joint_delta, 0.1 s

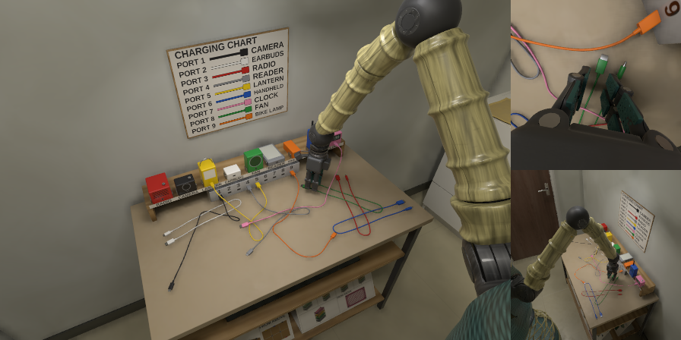R joints 156 29 -43 116 -1 -25 -32, 462 -678 40, 5 0 -100, -29 -96 -1, 30. Torso joints 477. Base. Camera 477 211 852, 18 -74 -64, -98 -19 -5

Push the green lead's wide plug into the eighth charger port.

R493504503500497511498492 B500500500
